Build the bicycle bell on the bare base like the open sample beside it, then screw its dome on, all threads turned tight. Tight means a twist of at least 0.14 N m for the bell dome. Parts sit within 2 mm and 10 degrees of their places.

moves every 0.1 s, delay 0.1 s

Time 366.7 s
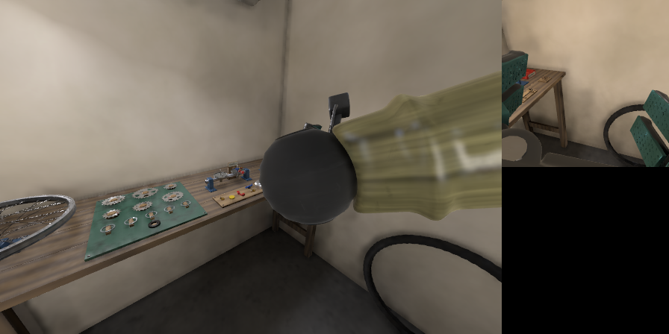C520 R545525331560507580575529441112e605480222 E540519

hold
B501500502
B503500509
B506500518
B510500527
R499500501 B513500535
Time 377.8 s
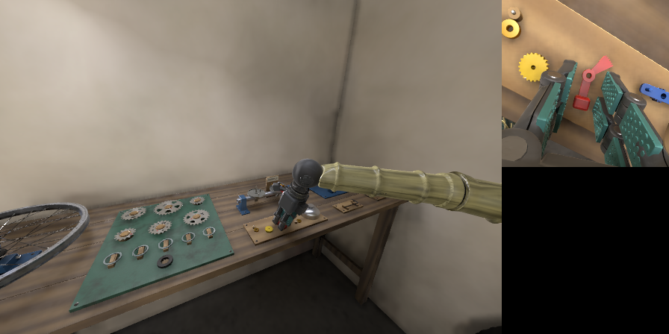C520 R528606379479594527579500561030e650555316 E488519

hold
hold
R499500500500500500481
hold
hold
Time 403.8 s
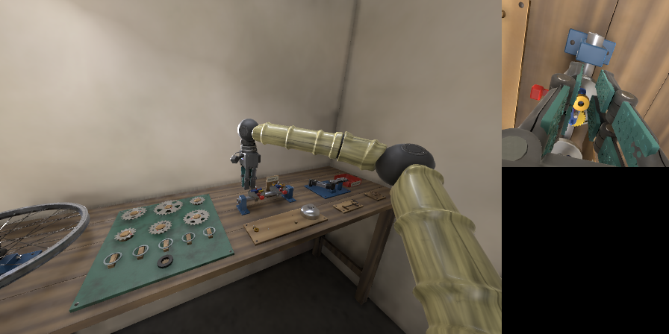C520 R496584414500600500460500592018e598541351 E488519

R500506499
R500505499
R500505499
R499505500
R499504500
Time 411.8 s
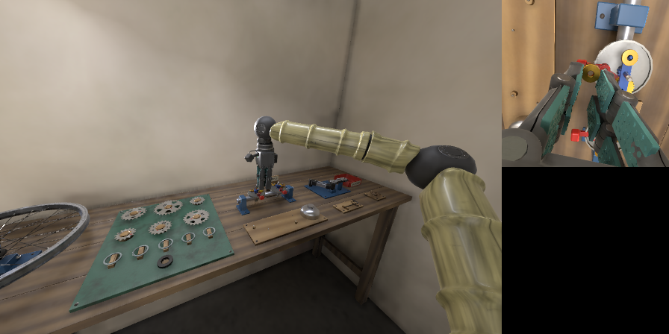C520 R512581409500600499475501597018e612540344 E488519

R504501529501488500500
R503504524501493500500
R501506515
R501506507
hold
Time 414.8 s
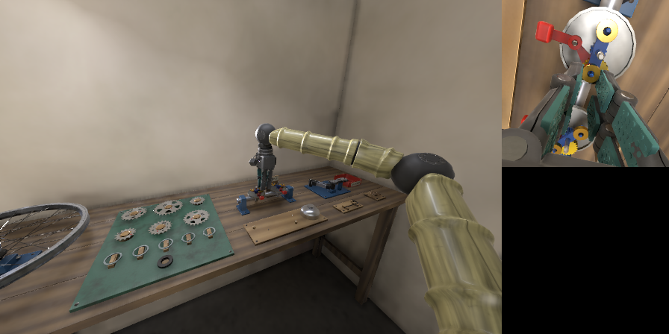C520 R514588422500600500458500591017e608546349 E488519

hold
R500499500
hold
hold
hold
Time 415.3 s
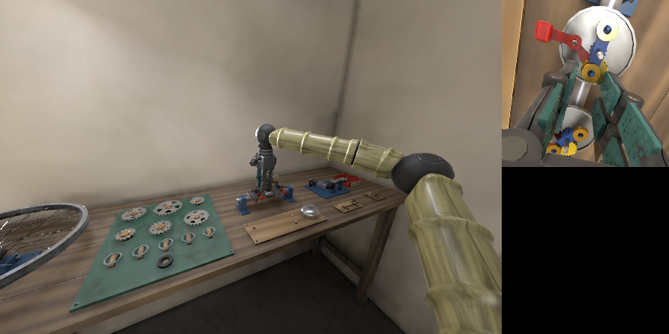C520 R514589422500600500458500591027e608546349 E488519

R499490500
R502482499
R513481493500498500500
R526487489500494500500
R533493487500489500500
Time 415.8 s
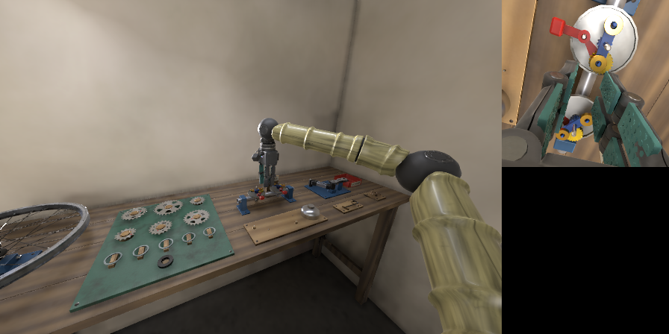C520 R518582420500600500456500590027e610544347 E488519

R532498487500485500514
R529501487500483500500
R528501488500482499500
R527501489500482499500
R525500489499482500500
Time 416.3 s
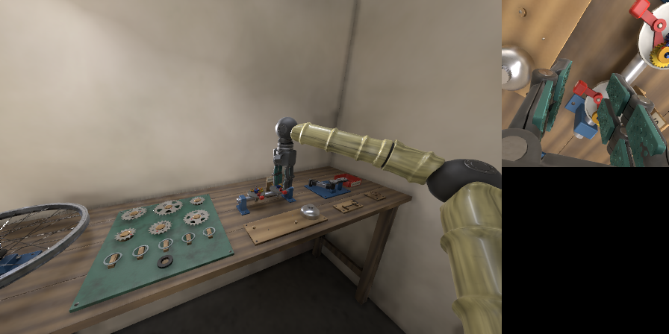C520 R534582413500600501431500573041e624547339 E488519

R525500489499482500500
R526501489500482499500
R526501489500483499500
R525501489500483500500
R526501489500482500500
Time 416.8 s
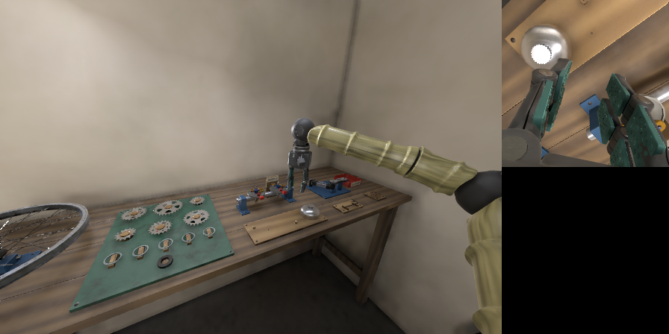C520 R549582407500600501411500546041e636552331 E488519

R527503489499482500500
R524507490499485499500e517514487
R519511492500488499500
R511512495500491500500
R504510497500495500500
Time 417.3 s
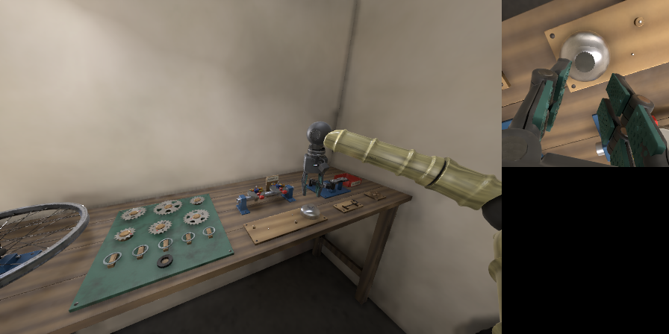C520 R561586402500600500402500519041e645558323 E488519

R500506499
R499502500500499500500
hold
hold
hold
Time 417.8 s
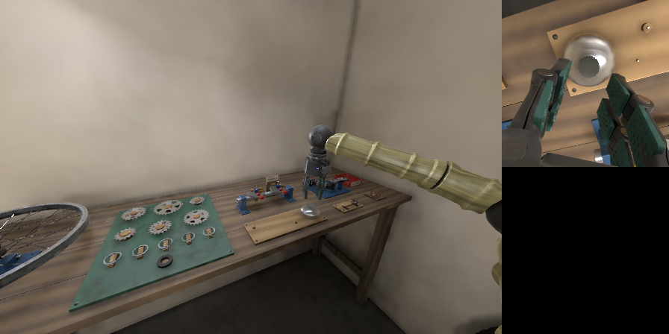C520 R562588402500600500401500515041e647560322 E488519

hold
R499499500
hold
hold
R499499499
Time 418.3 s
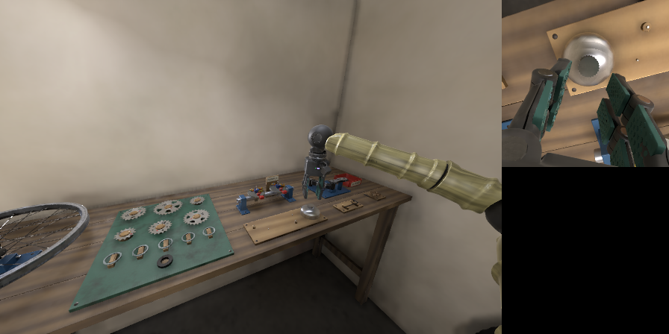C520 R562588402500600500401500516041e647560322 E488519

hold
hold
R499507495
R498516490499500499500
R498520491
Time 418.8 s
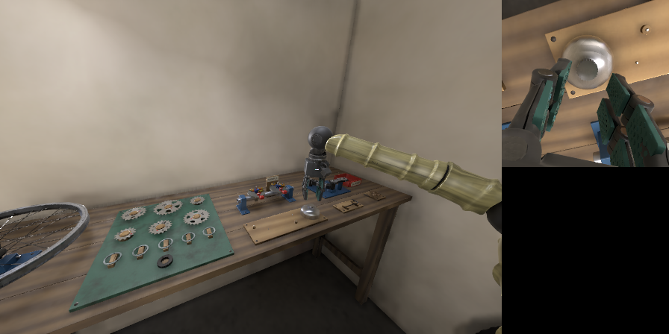C520 R561590401500600500401500516041e647560322 E488519

R498519496500500500500
R499515498
R500510499
R500505500
hold
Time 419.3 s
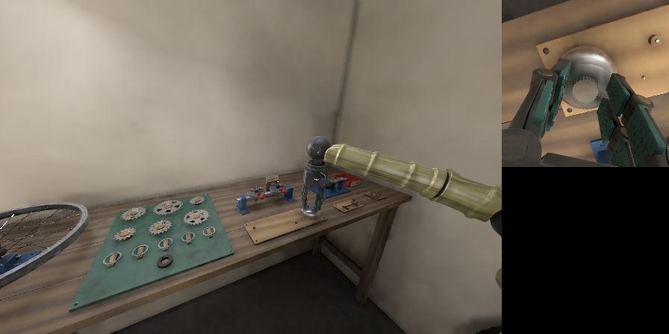C520 R561599399500600500401500516041e649563321 E488519

hold
hold
R499499499500500500475
hold
hold
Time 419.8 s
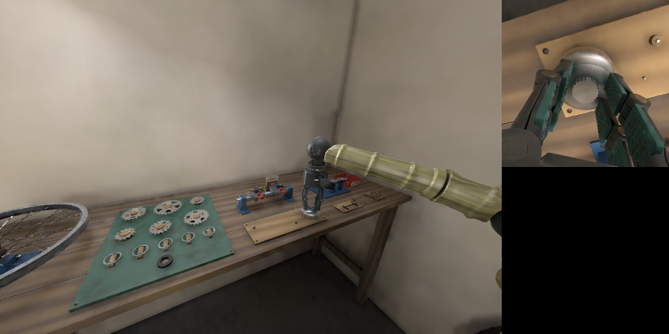C520 R561599399500600500401500516027e649563320 E488519

hold
R500495500
R499486500
R497475501500499500490
R493467502500497500500
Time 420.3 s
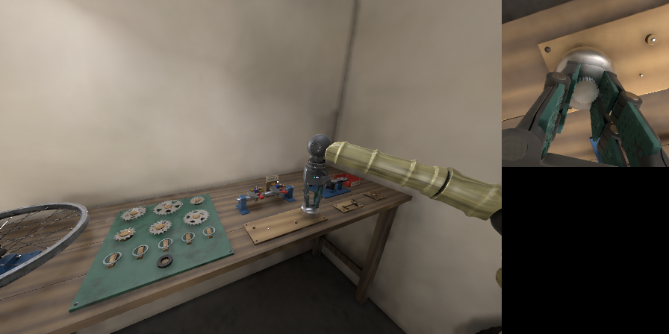C520 R561595399500600500401500516024e649562321 E488519

R484465504500492500500e485485512
R473467508500487499500e477484520
R467471511500484499500e473478520
R466475510500482500500e473472515
R468479509501482500500
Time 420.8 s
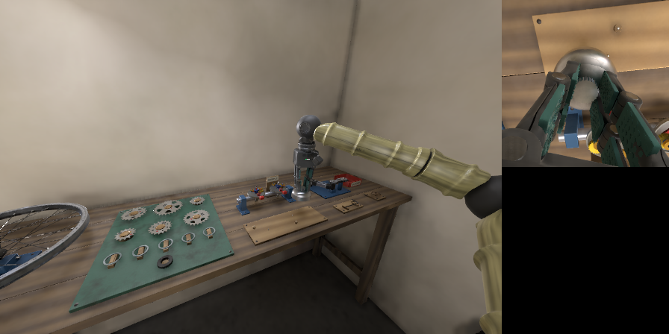C520 R549578403500600499400500494024e639553328 E488519

R467484510501482500500
R466490512500482500500
R465493512500482500500
R463495511501482500500
R462498511501483500500
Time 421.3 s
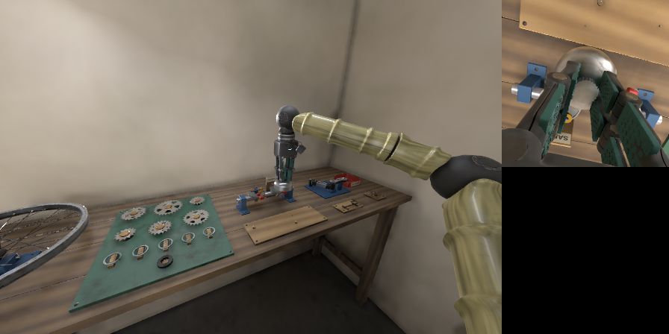C520 R531571409501600499408500461024e624545337 E488519

R461499513500483500500
R460499513500484500500
R463499511501488500500
R469500509501493500500
R478500507500497501500
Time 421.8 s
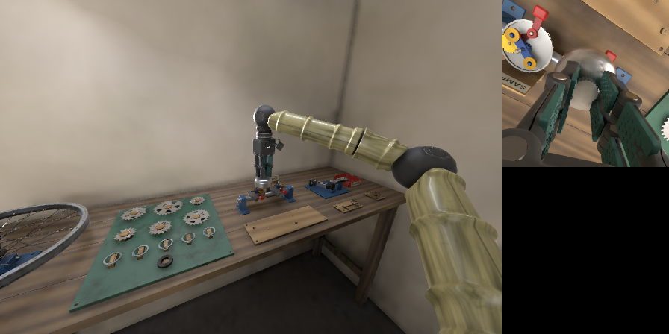C520 R510571416501600500422501437024e607542347 E488519

R485501505
R491501503500497500500
R496500501501493500500
R499500500501491500500
R501500499500490500500e501508503
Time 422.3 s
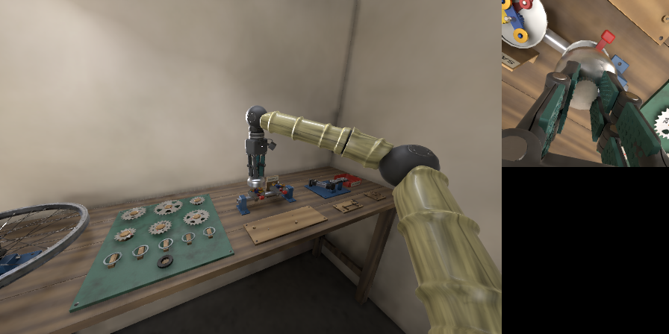C520 R505572418501600500428500431024e600541351 E488519

R499500499500489500500e500516507
R498501500500489500500e497533514
R500500500500492500500e496536515
hold
hold
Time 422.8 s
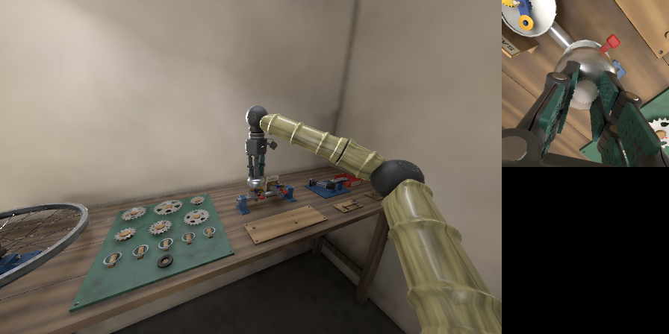C520 R504572418500600500440500420024e599553355 E488519

R499499499
hold
hold
hold
R500499499
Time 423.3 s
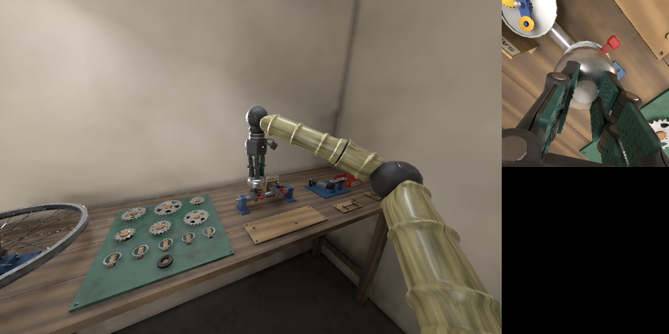C520 R505572418500600500440500420024e599554356 E488519

hold
hold
hold
R499504500500499500500e500506502
R500508499
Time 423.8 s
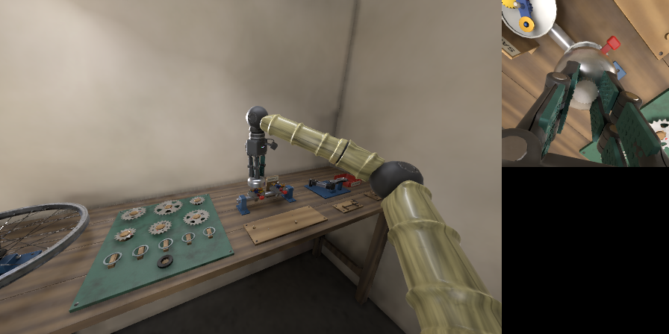C520 R505572418500600500441500420024e599554356 E488519

R500510500
R500510499
R499510499
R499509499e503498498
R500507500e503494497
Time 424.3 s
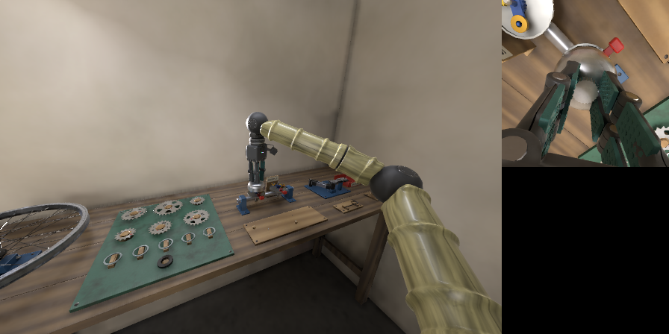C520 R505578418500600500441500419024e601557356 E488519

R500505500e502496498
R500504500e501499499
R500504500
R499503499
R499502499
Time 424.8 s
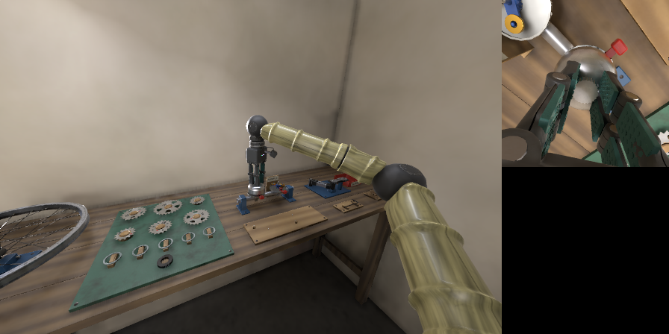C520 R505581418500600500441500419024e602556355 E488519

R500501500
R500502500
hold
hold
R500502500499521500500
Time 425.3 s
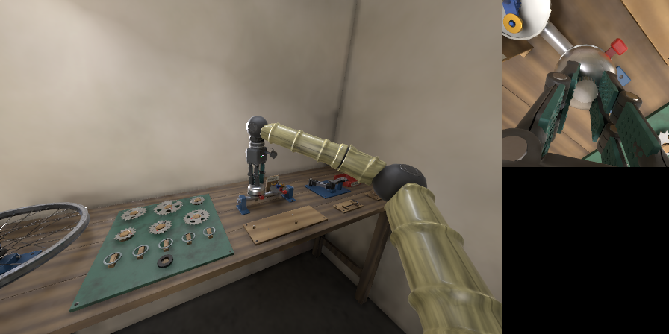C520 R505581418500600500441500419024e602556355 E488519

R500502500499543500500
R500502500500551500500
R500502500500552500500
R500502500500552500500e501495498
R500502500500552500500
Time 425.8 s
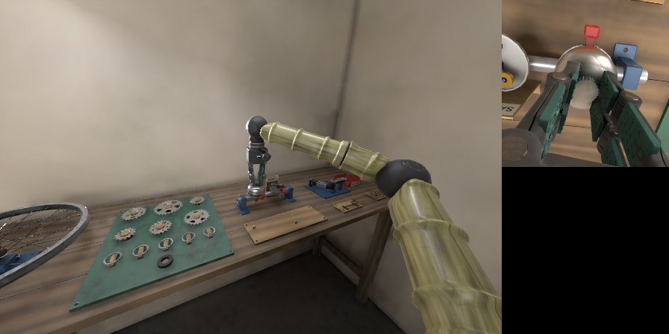C520 R505581418500600500401500485024e602552354 E488519

R500502500500552500500
R500502500500552500500
R500502500500552500500e500494498
R500502500500552500500
R500502500500552501500
